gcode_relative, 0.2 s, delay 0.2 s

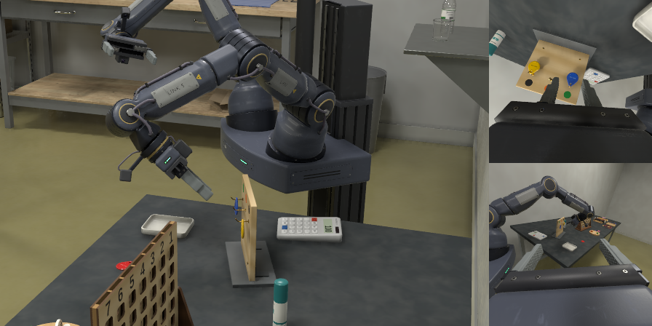R 441 -105 1103, 4 100 -7, 97 -3 25, 110. L 460 502 944, -64 36 -67, -28 -93 -23, 43. Camera 970 1851 1543, -38 -86 -35, -92 40 2

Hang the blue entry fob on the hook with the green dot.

T2 G91 G1 X5.3 Y-2.2 Z8.3 A0.4 B-1.1 C-0.7 S108.8
